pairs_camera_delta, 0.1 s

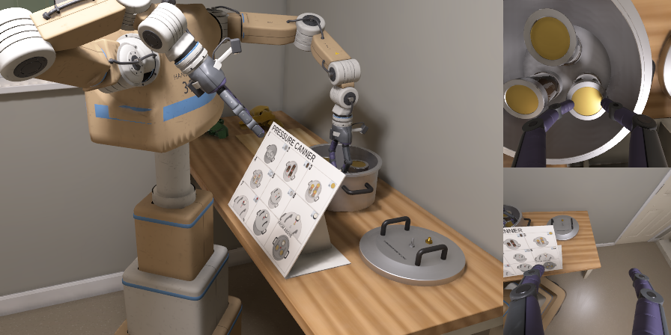R -2 -90 1031, 66 66 36, 18 32 -93, 126, tips 0 -74 146, 0 74 147. L 272 4 1679, 0 92 40, 33 38 -86, 40, tips 0 29 146, 0 -27 146. Base. Camera 801, 1 -91 -40

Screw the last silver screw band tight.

R: position x=-1 y=+0 z=+0 rotation rx=-0.1 ry=+0.0 rz=+0.0 index index_x=+0 index_y=+0 index_z=+0 | L: position x=-1 y=+8 z=+4 rotation rx=-0.2 ry=+0.3 rz=+0.2 grip=+8 thumb thumb_x=+0 thumb_y=+3 thumb_z=+1 index index_x=+0 index_y=-6 index_z=+2 | base forward=+0 left=+0 turn_left=+0.0
